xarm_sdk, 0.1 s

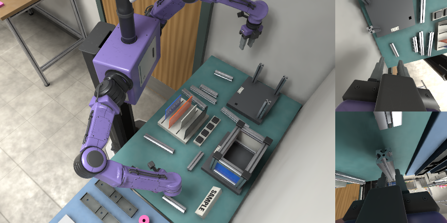R 279 -412 50, -61 18 -77, -27 -96 0, 25. L 530 328 297, 0 0 -100, -73 -68 0, 38. Base. Camera 488 -752 1239, -17 51 -84, 94 34 1
right.set_servo_cartesian([278.7, -411.9, 49.7, -179.8, 39.6, -15.8])
right.set_gripper_position(222)
left.set_servo_cartesian([530.4, 327.9, 296.6, 179.8, -0.2, -47.1])
left.set_gripper_position(347)
base.move(0.0, 0.0, 0.0)

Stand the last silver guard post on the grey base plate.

right.set_servo_cartesian([278.0, -411.0, 108.5, -178.5, 39.8, -14.5])
right.set_gripper_position(0)
left.set_servo_cartesian([529.7, 328.4, 296.8, 179.9, -0.3, -47.1])
